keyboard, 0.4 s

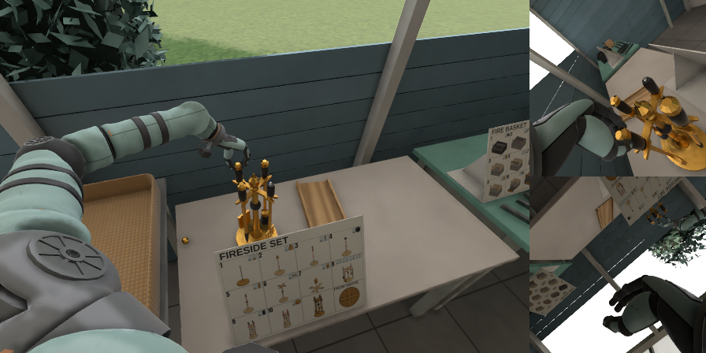R 618 393 80, 73 2 68, -68 5 73, 16, tips 13 25 105, 20 54 105, 6 53 105. L -83 494 560, -1 100 0, -91 -1 -41, 16, tips 14 -25 104, 20 -53 105, 5 -54 105. Base. Head 32 44. Camera 830, 0 69 72, 100 0 0

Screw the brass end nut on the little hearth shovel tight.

R> x1 L> d1 e43 x15 thumb 0 5 2 index 0 -3 1 middle 0 -3 1
